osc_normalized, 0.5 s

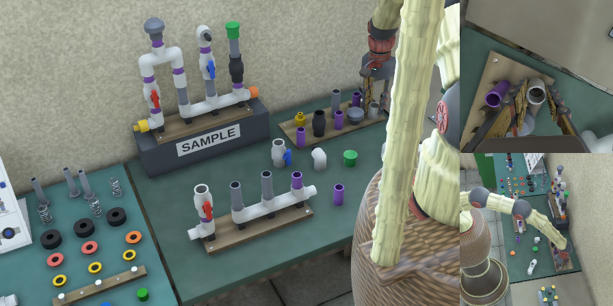R 692 -259 48, -1 1 -100, -87 -50 0, 33. Base. Camera -493 565 1087, 73 -21 -65, -34 -94 -9

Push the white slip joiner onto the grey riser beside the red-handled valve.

[-0.008, 0.019, 0.204, 0.000, 0.000, 0.000, 0.99, 0.000, 0.000, 0.000]
